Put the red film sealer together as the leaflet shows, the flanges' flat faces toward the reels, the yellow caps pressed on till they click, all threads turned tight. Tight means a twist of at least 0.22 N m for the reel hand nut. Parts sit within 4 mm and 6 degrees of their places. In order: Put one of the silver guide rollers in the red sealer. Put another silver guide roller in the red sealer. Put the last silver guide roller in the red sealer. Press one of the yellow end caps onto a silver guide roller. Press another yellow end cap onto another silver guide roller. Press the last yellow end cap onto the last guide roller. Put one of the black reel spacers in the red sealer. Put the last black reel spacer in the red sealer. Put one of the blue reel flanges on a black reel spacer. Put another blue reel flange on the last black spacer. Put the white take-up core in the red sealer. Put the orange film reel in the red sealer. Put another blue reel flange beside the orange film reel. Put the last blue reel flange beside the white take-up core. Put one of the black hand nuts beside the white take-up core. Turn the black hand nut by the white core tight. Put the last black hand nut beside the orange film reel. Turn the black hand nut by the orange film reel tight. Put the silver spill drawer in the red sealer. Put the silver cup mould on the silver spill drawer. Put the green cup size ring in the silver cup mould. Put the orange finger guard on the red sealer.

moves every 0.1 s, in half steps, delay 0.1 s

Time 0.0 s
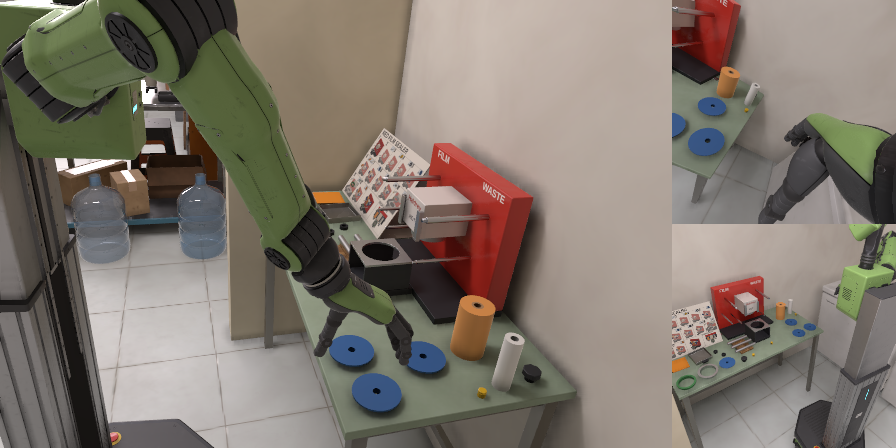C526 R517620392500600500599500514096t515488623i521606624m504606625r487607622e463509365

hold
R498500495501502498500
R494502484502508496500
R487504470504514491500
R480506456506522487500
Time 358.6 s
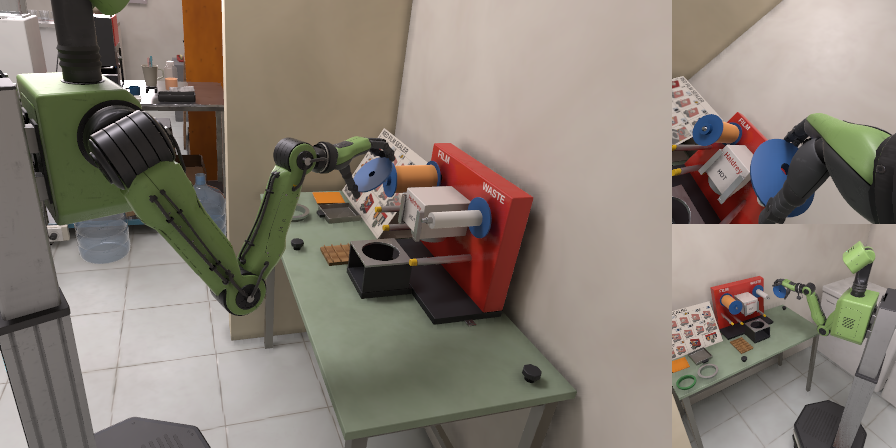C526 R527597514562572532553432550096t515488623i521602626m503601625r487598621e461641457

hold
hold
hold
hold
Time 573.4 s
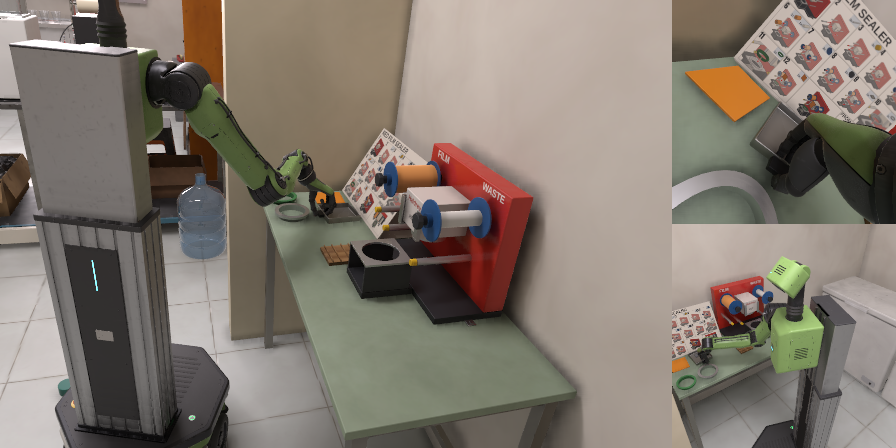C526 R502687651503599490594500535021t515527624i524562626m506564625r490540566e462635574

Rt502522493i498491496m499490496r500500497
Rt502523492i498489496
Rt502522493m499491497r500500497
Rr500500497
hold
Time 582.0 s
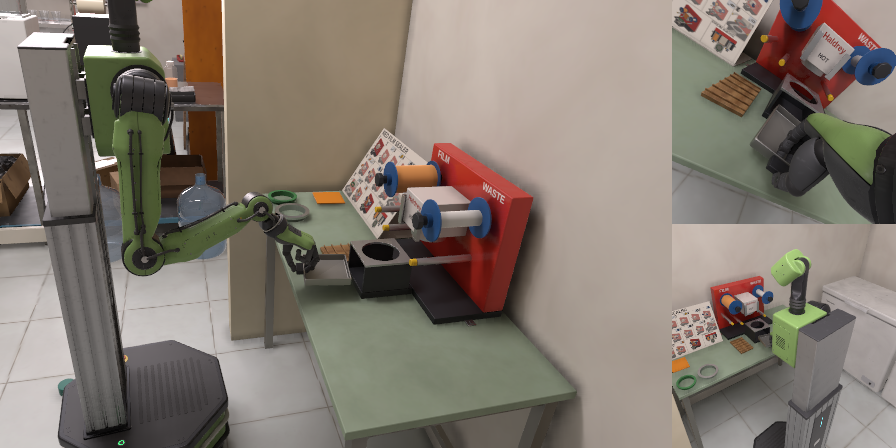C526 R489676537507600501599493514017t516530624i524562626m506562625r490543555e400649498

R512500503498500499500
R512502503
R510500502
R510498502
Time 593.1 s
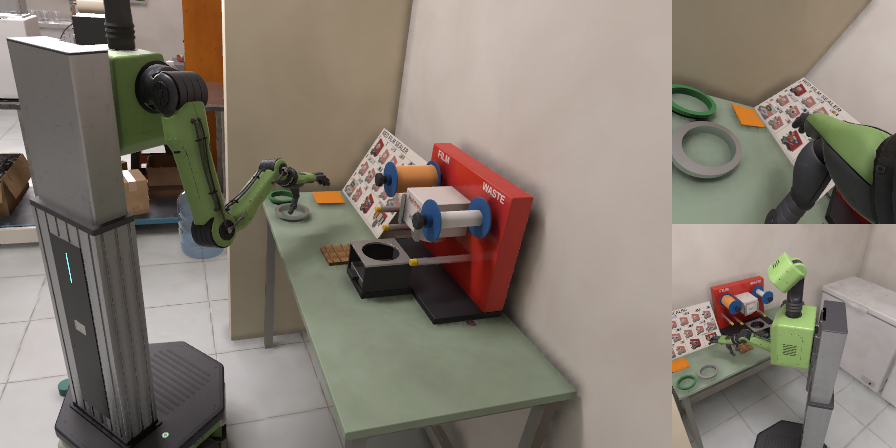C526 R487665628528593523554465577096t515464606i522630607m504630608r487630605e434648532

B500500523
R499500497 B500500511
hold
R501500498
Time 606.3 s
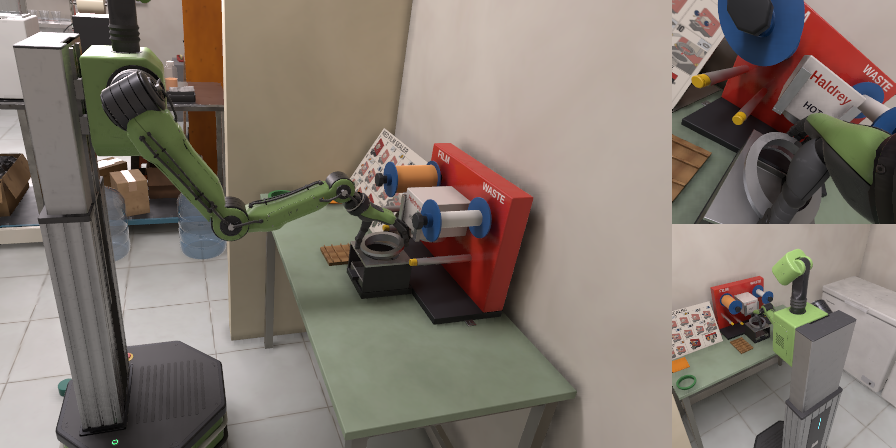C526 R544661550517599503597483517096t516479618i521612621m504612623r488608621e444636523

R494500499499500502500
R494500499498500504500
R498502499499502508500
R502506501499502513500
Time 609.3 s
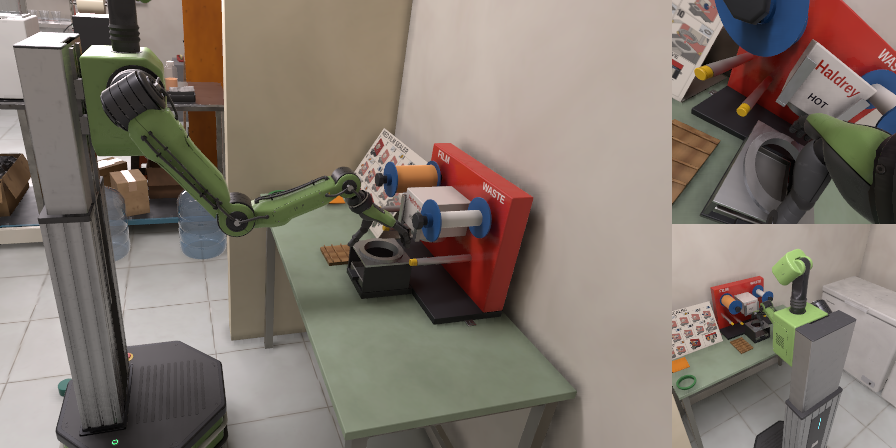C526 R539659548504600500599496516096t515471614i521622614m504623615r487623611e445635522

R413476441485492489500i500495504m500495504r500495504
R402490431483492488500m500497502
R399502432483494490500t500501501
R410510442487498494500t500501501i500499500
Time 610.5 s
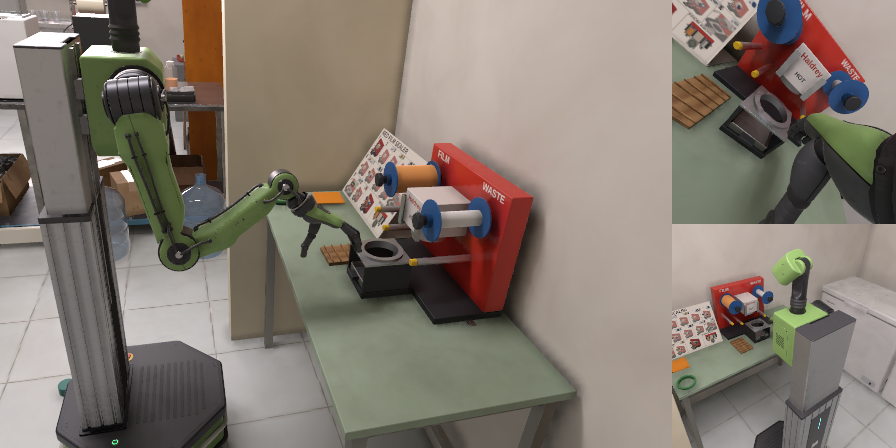C526 R508657527515598485597489521096t515478617i521616618m504616619r487617616e419647503

B500500524
R501500503 B500500534
B500500542
R499498502 B500500550
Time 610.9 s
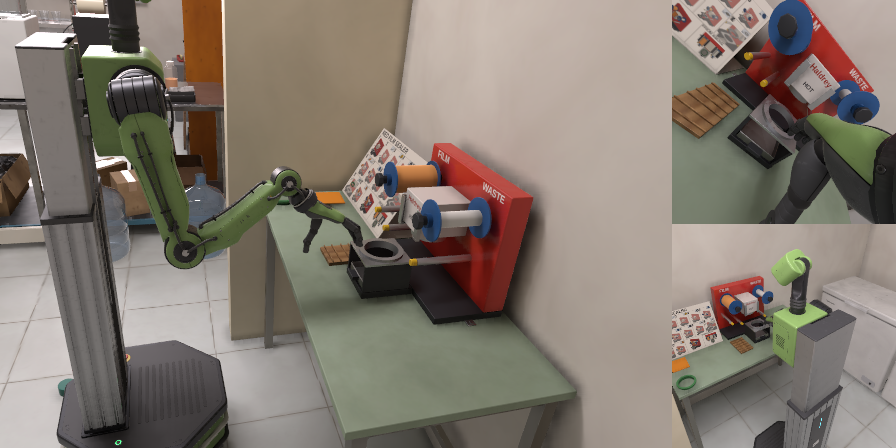C526 R509657539516598487595489529096t515478617i521616618m504616619r487617616e423647508

B500500557
R499500502500500500500 B500500564
B500500569
R501500503 B500500574
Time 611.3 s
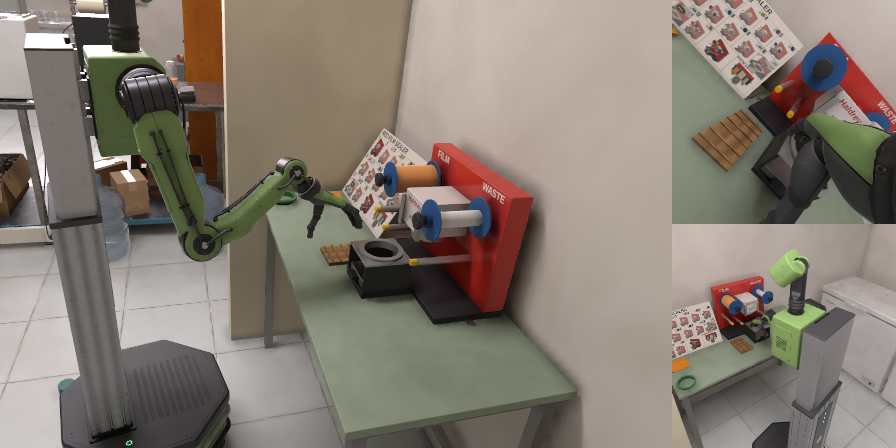C526 R509657564518598490588489545096t515478617i521616618m504616619r487617616e431647520

B500500577
B500500580
B500500581
B500500581
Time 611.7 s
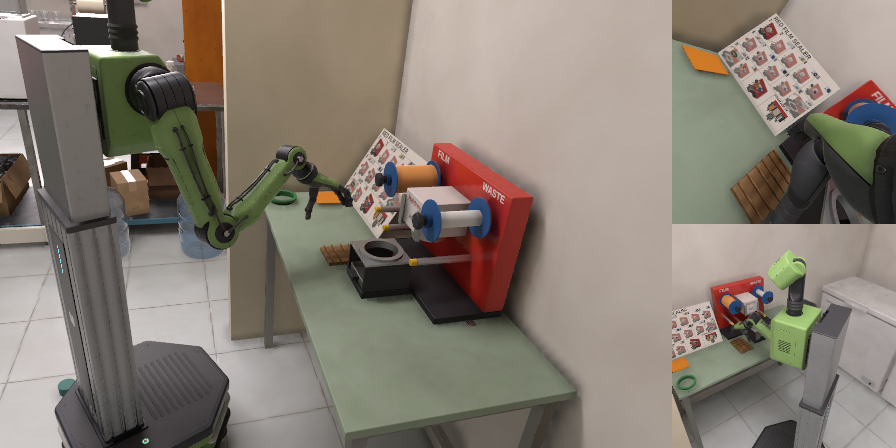C526 R503657598519598494575489565096t515478617i521616618m504616619r487617616e436647536

B500500579
B500500577
B500500573
R498500499 B500500568
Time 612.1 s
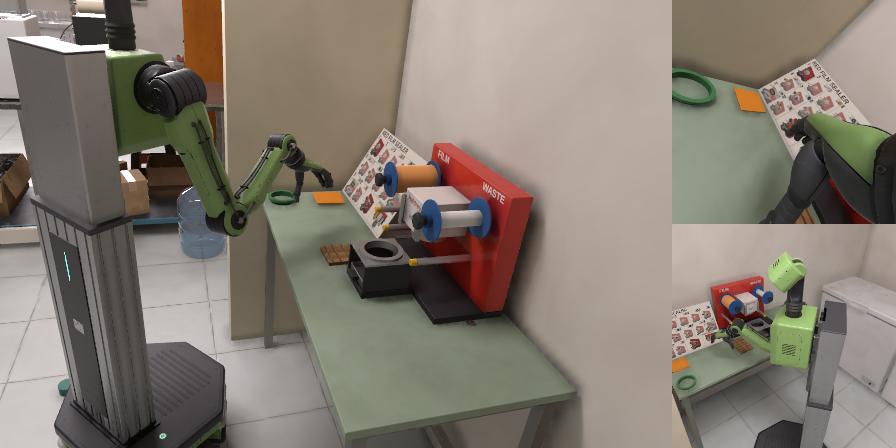C526 R488657628520598499558489581096t515478617i521616618m504616619r487617616e438647552

B500500562
B500500555
B500500548
R500500500 B500500540
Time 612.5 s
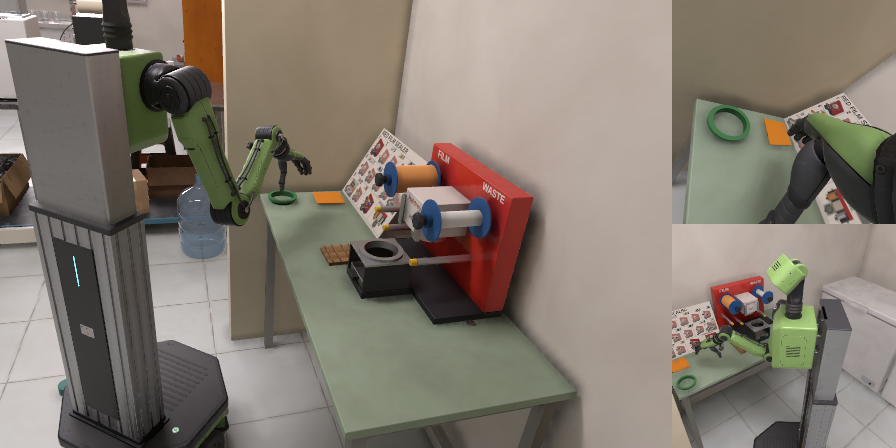C526 R472657649520598503542489590096t515478617i521616618m504616619r487617616e437647564

B500500531
R501500498 B500500521
B500500512
R501500498
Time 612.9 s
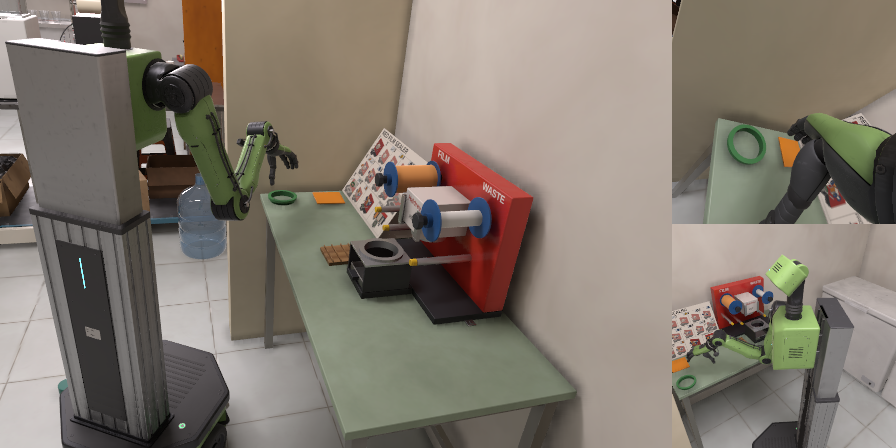C526 R463657657520598504534489593096t515478617i521616618m504616619r487617616e436647569

hold
hold
hold
R508512521504508506500
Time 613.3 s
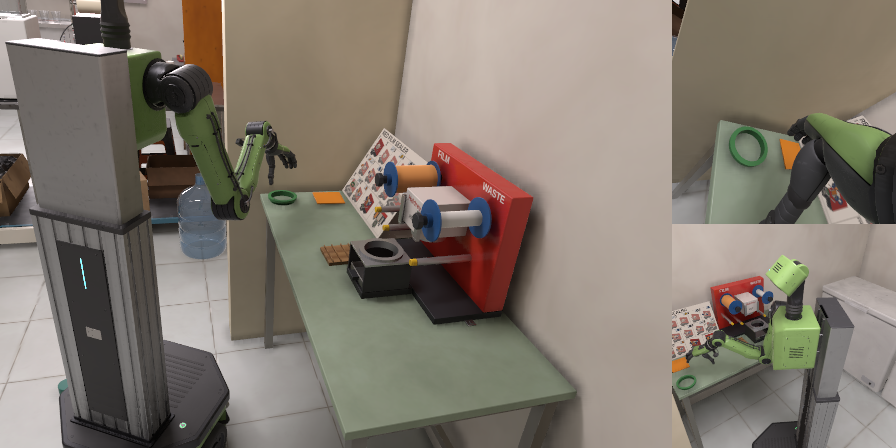C526 R463657657520598504534489593096t515478617i521616618m504616619r487617616e436647569

R518528543507516514500
R522546567505518518500
R523558581503514517500
R516554575501510513500
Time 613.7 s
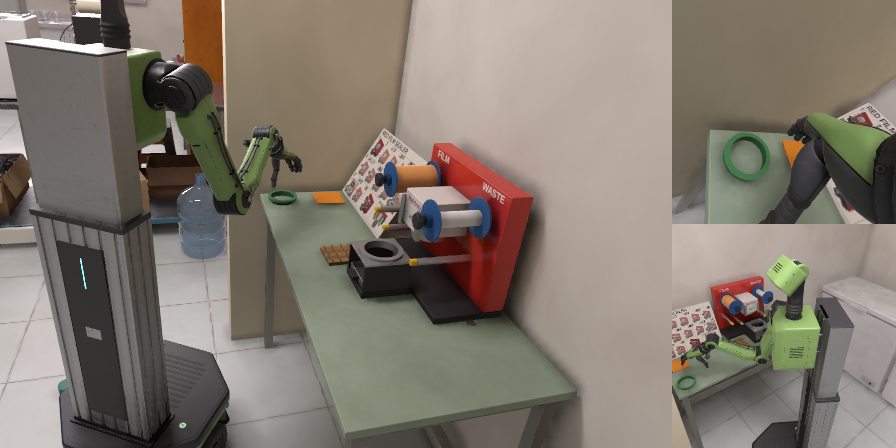C526 R467666671509599506546491588096t515478617i521616618m504616619r487617616e436645579

R508544561500506511500
R502530538500504509500
R500516520
R500506509
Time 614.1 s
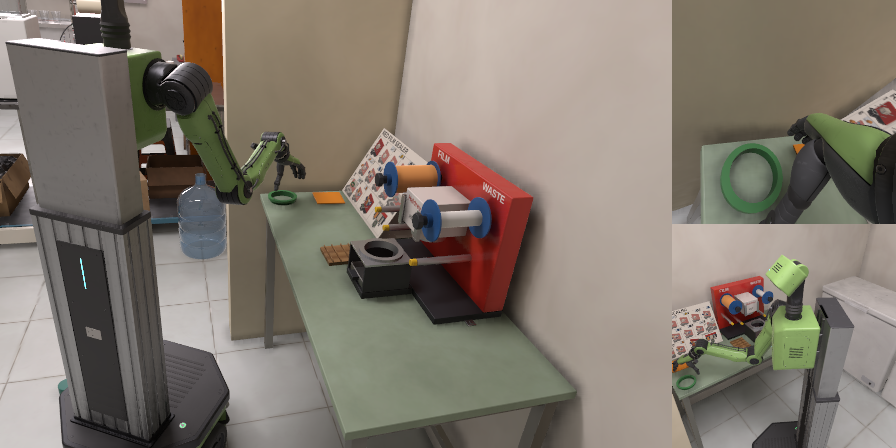C526 R468673680503600505550494587096t515478617i521616618m504616619r487617616e436643587

R501502503500500500500
R500500500
hold
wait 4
R486518507501498503500
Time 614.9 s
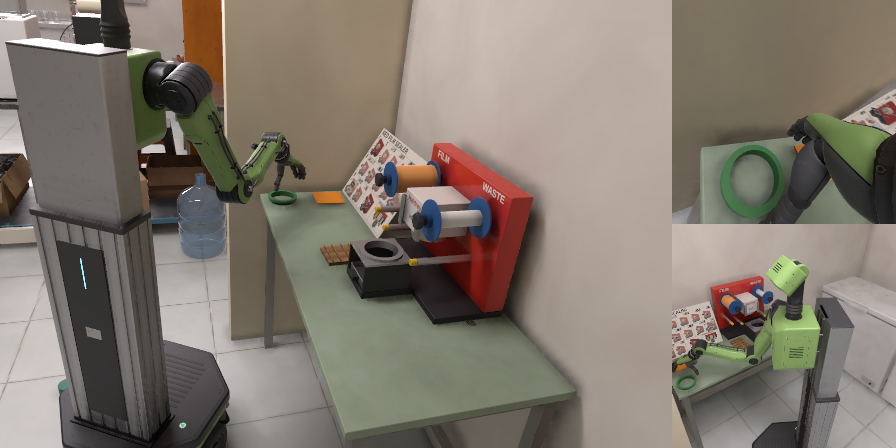C526 R468674680503600505549494587096t515478617i521616618m504616619r487617616e436643587

R474538514502496505500
R475544513
R483538508501496503500
R489534504
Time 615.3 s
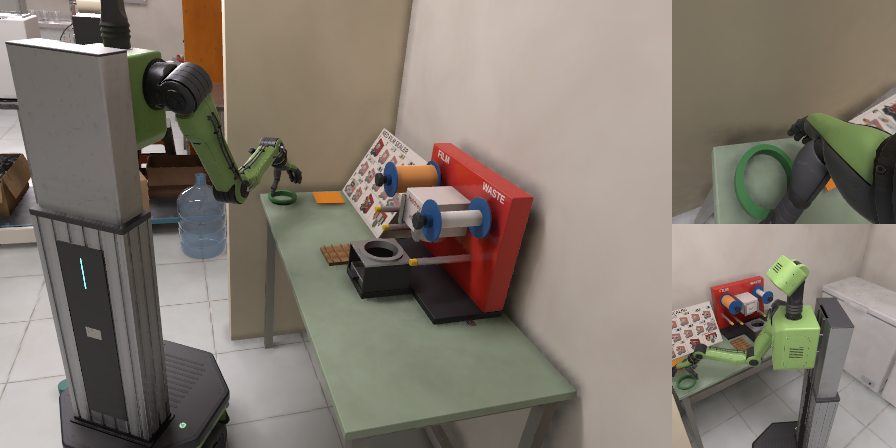C526 R464681683500600506548495588096t515478617i521616618m504616619r487617616e432643588

R495530502
R498524499
R500518500
hold
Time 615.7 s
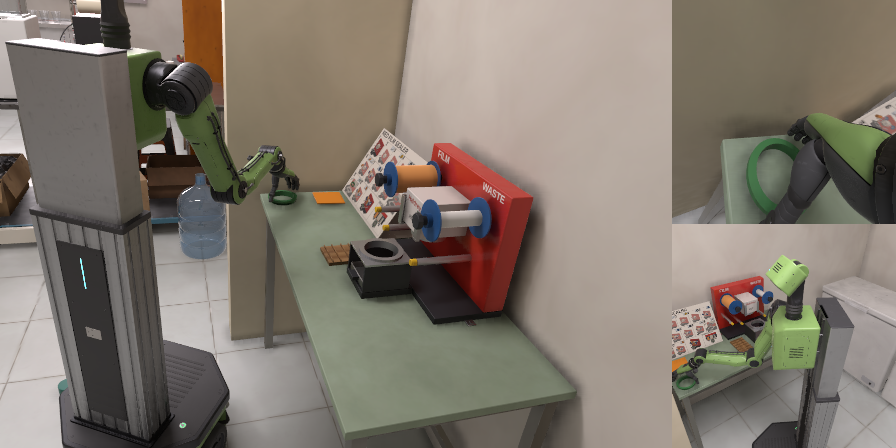C526 R463687683499600506547495588096t515478617i521616618m504616619r487617616e432643588

R500502500
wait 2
Rt500504503i500493504m500495503r500494503
hold
Ri500493504m500495503r500495503
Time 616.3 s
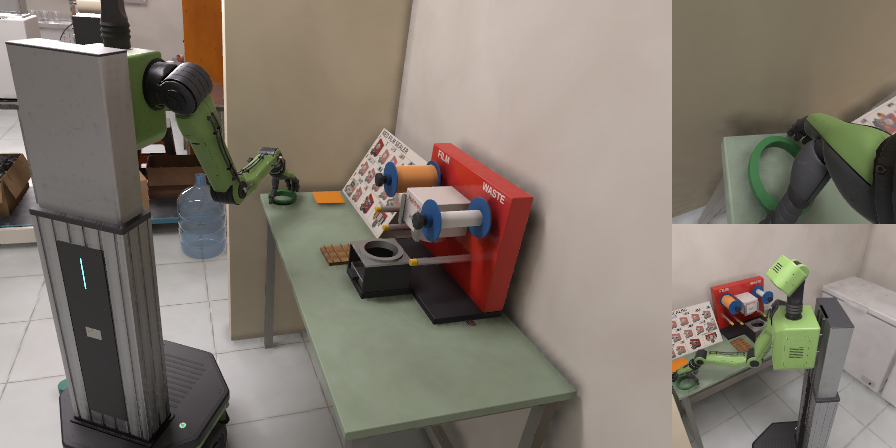C526 R463688683499600506547495588096t515480619i521613621m504614621r487614618e432643588

Ri500494503m500496503r500496503
Rt500504502i500494502m500496502r500496503
Rt500505503i500494502m500495502r500495502
Rt500502501i500501500m500495501r500493501
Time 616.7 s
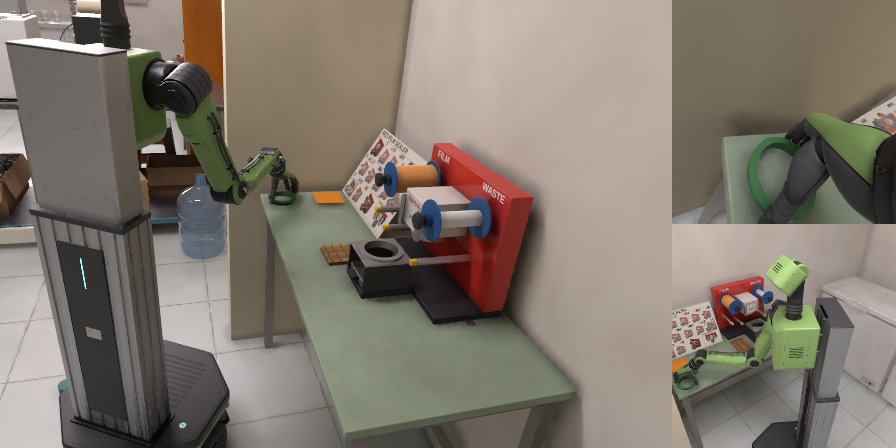C526 R463688683499600506547495588096t515483621i521605624m504608624r488608621e432643588

Rt500500499i500502499
Rm500499500r500496500
Rt500511505i500498501m500498501
Rt500517507i500495502m500497501
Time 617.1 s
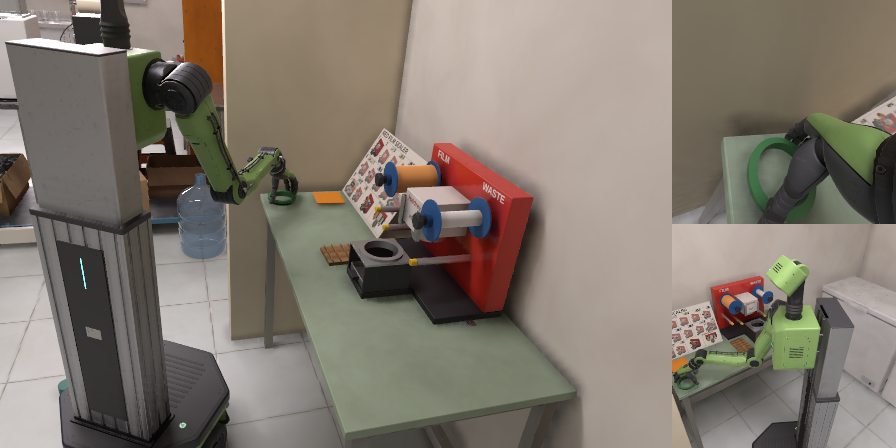C526 R463688683499600506547495588096t515481619i521607623m504606625r488602622e432643588

Rt501520507i500493503m500495501r500498500
Rt500517505i499492502m500493501r500496501
Rt500515504
hold
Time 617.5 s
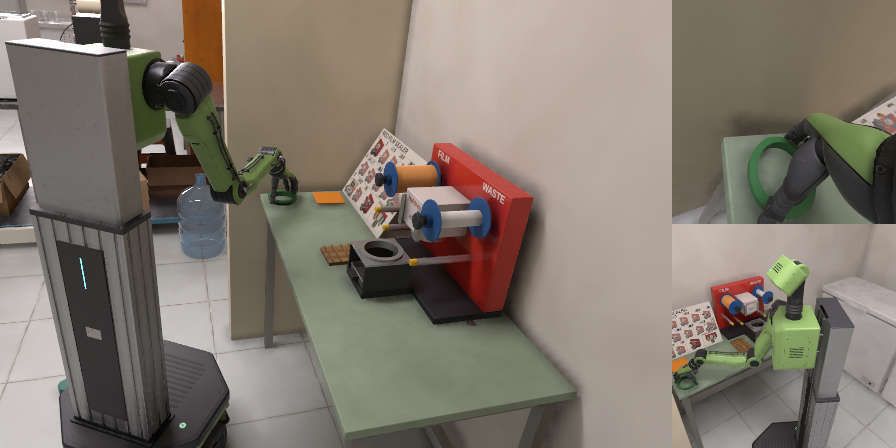C526 R463687683499600506547495588096t515485622i521606624m504606625r487602622e432643588

Rt499516504i500494502
hold
R500496500
R500486500
R499468497
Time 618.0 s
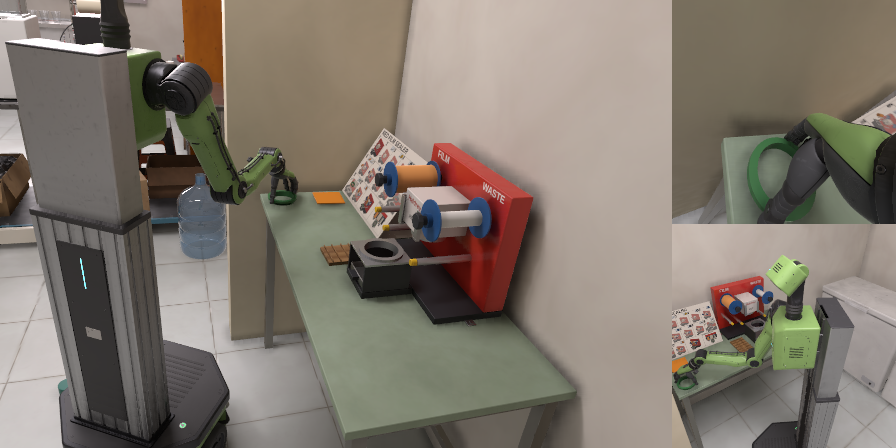C526 R463687683499600506547495588096t515485622i521605624m504605626r487601622e432643588

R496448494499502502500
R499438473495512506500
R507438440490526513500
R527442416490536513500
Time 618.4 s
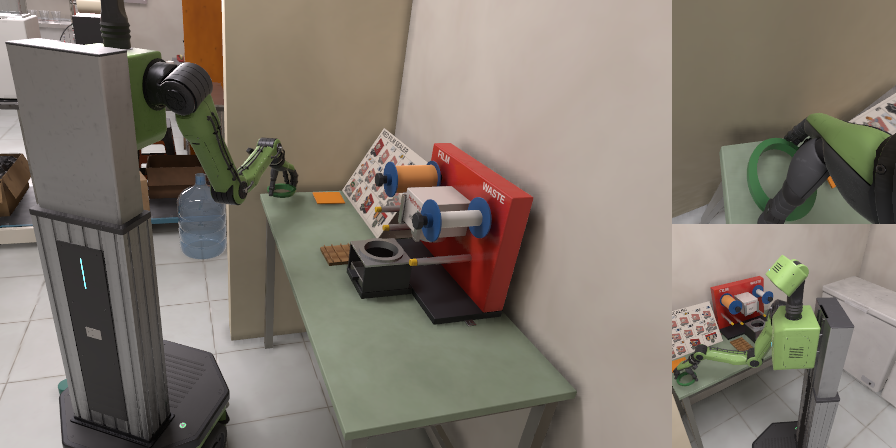C526 R462676679496600504553499585096t515485622i521605624m504605626r487601622e434644585

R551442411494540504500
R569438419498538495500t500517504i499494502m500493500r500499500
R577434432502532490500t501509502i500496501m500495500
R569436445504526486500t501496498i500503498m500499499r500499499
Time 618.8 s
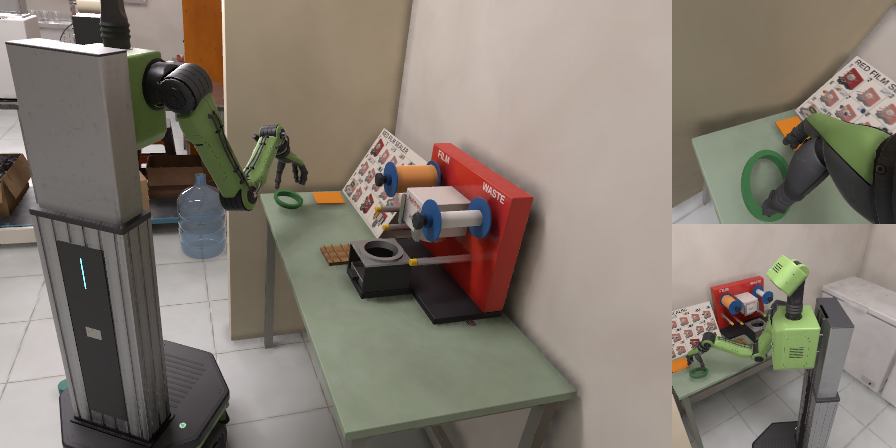C526 R474663660496600503574501567080t514502626i521597627m504598626r487599622e446643574

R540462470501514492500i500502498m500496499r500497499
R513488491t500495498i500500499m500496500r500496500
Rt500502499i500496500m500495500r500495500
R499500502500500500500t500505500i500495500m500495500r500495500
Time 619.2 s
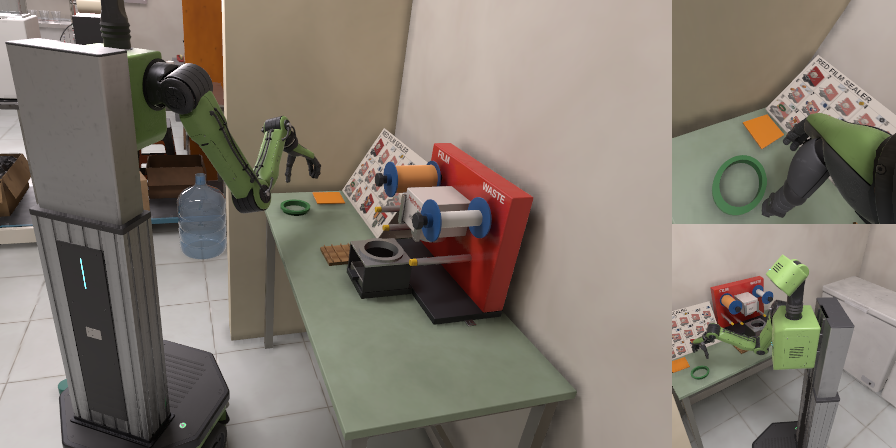C526 R481656655501600504580497560082t515498624i521597626m504593625r487596622e451641572

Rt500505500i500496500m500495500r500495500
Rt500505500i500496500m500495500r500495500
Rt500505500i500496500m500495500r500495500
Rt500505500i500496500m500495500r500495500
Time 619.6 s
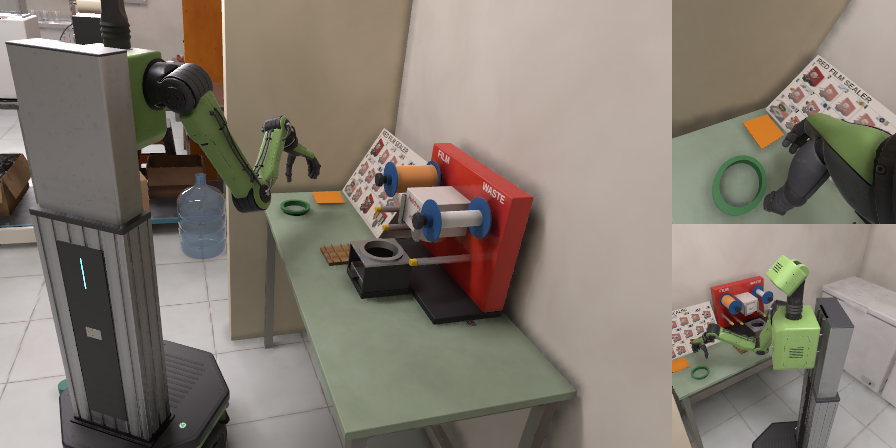C526 R481656655501600505580497560069t515505624i521591626m504587625r487589622e451641572

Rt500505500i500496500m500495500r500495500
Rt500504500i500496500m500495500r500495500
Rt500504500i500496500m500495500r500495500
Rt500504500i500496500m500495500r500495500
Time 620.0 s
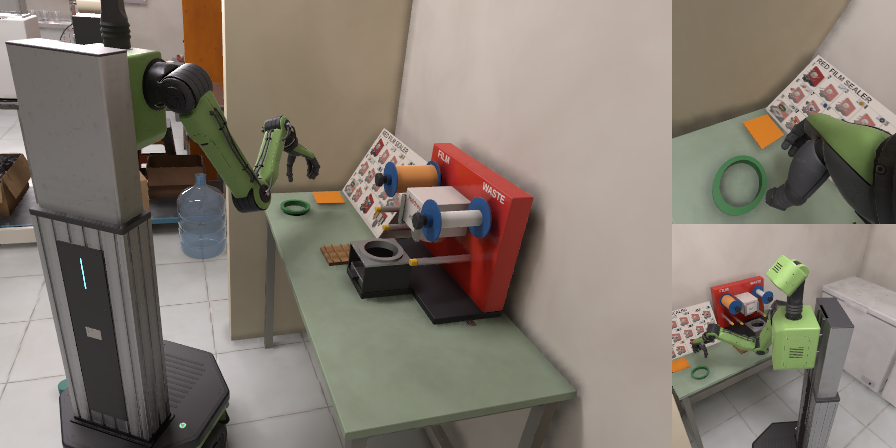C526 R481656655501600505580497560058t515510624i521586626m504581625r487583622e451641572

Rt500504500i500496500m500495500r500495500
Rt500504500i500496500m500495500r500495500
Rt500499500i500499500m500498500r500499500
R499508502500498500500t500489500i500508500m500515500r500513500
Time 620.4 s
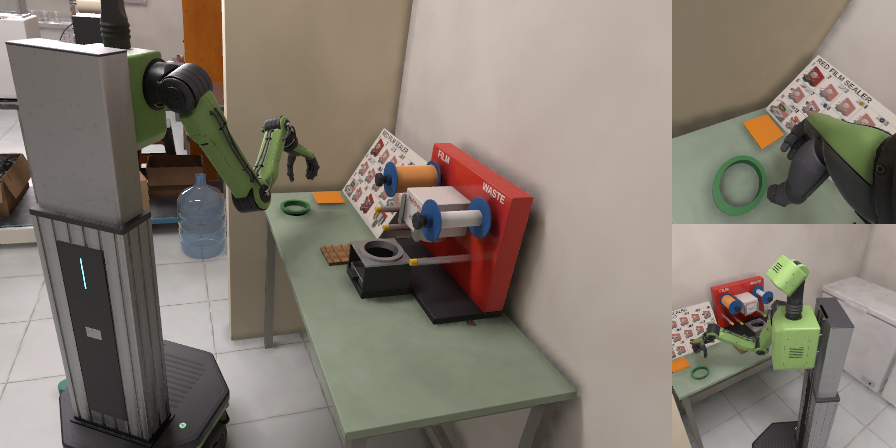C526 R481656655501600505580497560047t515515624i521581626m504574625r487576622e451641572

R499524506501494498500t500481500i500517500m500523500r500520500
R500538509499490497500t500479499i500520499m500524500r500526500
R500544511499488497500t500478495i500524493m500524496r500524496
R500548511500486496500t500482493i500518492m500517495
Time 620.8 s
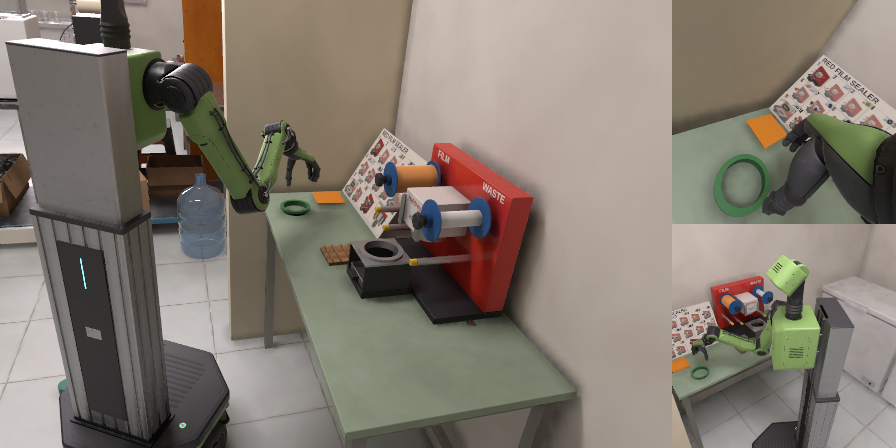C526 R481662657502600504576496565092t515493624i521601625m504600626r487602622e449643571

R500548509502488496500t500488494m500513494r500510495
R499542506502490496500m500506497r500506497
R498536504502490496500i500501500
R499522502501494498500
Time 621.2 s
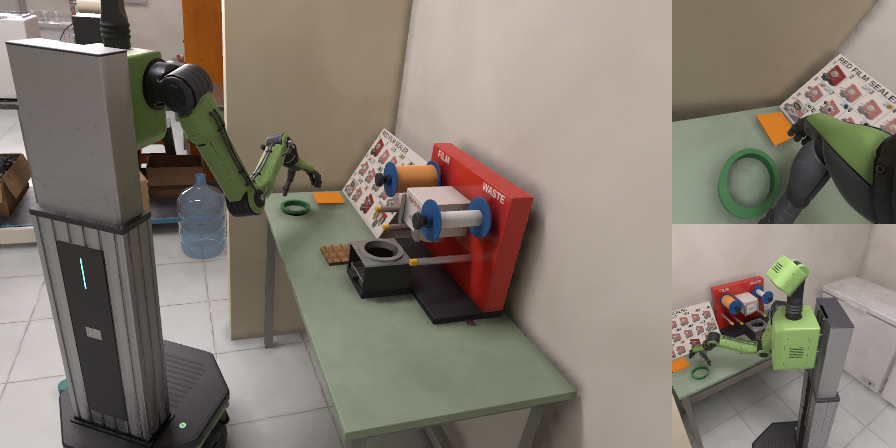C526 R481672658504600505570494571096t515478617i521616618m504616620r487616616e446644568

R500510500
hold
hold
hold
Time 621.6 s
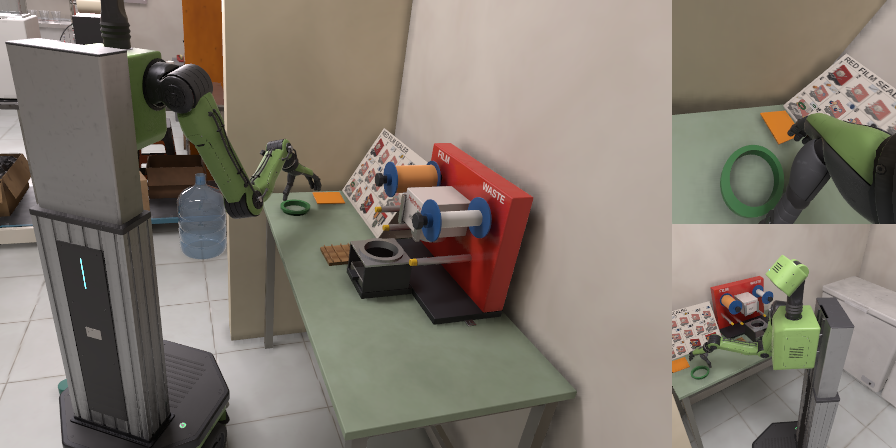C526 R481674659504600505569493572096t515478617i521616618m504616620r487617616e446644568

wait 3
R488518512501496503500
R478536521502494505500
R478542519500494504500
R484540515500496504500
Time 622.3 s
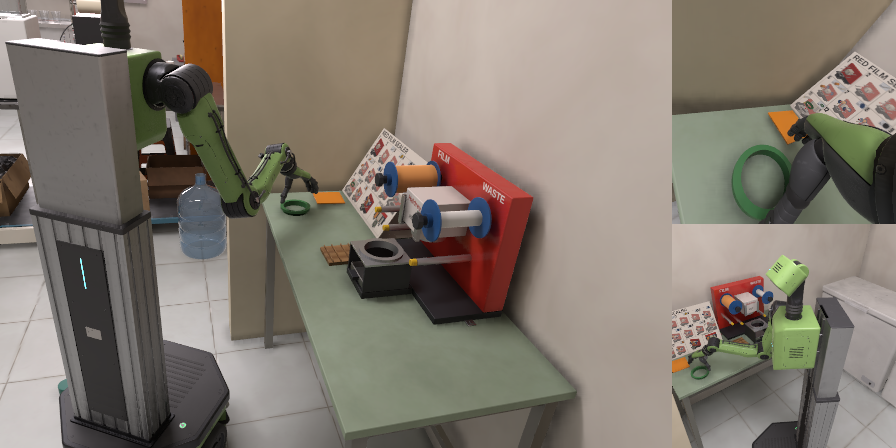C526 R478680662502600506566495575096t515478617i521616618m504616620r487617616e442645570

R492534507501496503500
R497530503
R498524499500498500500
R498518499500498500500
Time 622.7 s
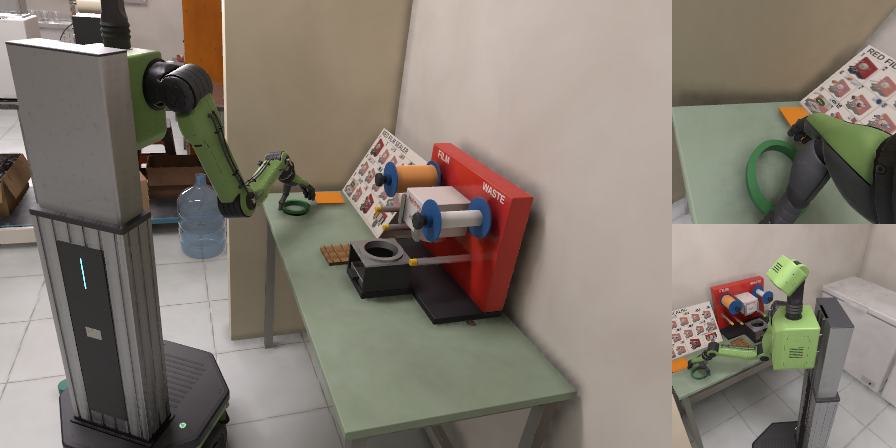C526 R476687663500600506565495576096t515478617i521616618m504616620r487617616e440646570

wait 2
R500500500
hold
Rt500503502i500495503m500496503r500494503
Rt500504503m500495503
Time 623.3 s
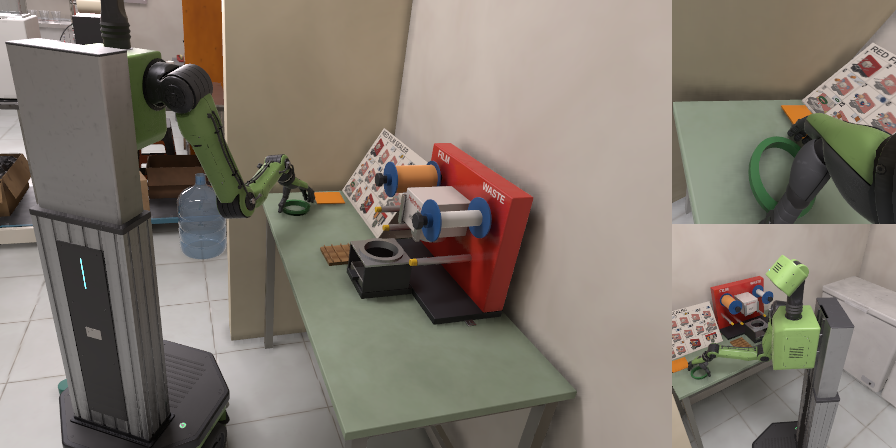C526 R476688663500600506565495576096t515479618i521615619m504615620r487616617e440646570

Ri500494503m500495503r500494503
Ri500495503m500495503r500495503
Rt500506503i500496503m500495503
Ri500495503m500495502r500496502
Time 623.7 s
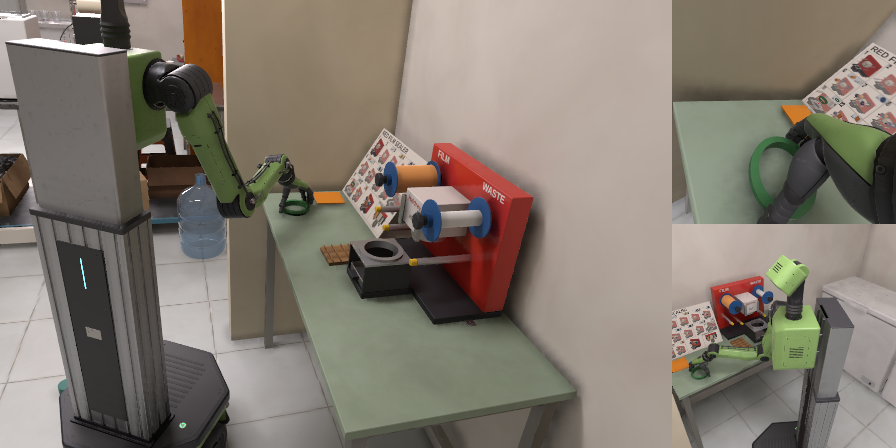C526 R476688663500600506565495576096t515483621i521608623m504608625r487608621e440646570

Rt500505502i500493502m500494500r500495501
Ri500497501m500499500r500494500
Rt500510503i500496501m500498500
Rt500516504i500494502m500497501
Rt500516504i500493502m500496501r500498501
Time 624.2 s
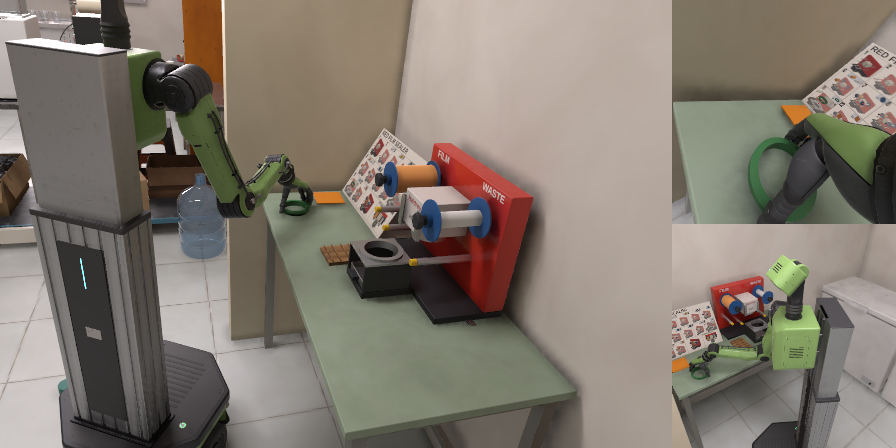C526 R476688663500600506565495576096t515486622i521607624m504607625r487603621e440646570

Ri500492503m500495501r500496501
Rt499513503
Rr501497501
hold
R501500498
R501490498
